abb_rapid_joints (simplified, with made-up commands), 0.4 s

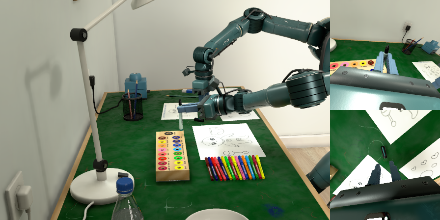R joints 106 21 -122 75 -68 71 73, 548 -136 60, -1 -1 -100, -46 -89 1, 26. L joints 90 33 -113 101 -11 -50 -69, 632 68 132, 94 -31 -17, -32 -95 0, 10. Torso joints 266. Base. Camera 624 1404 594, 5 -94 -33, -100 -3 -4
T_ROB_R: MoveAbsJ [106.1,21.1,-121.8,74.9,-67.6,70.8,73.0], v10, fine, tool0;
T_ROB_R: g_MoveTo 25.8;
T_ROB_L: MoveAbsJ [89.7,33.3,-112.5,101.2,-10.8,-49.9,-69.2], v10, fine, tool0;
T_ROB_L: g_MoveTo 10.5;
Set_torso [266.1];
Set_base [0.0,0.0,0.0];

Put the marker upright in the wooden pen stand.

T_ROB_R: MoveAbsJ [100.7,19.6,-122.2,67.1,-68.5,69.2,67.9], v150, fine, tool0;
T_ROB_L: MoveAbsJ [89.1,28.7,-111.5,92.0,-8.9,-44.8,-69.1], v100, fine, tool0;
T_ROB_L: g_MoveTo 0.0;
Set_base [0.0,-0.1,0.0];
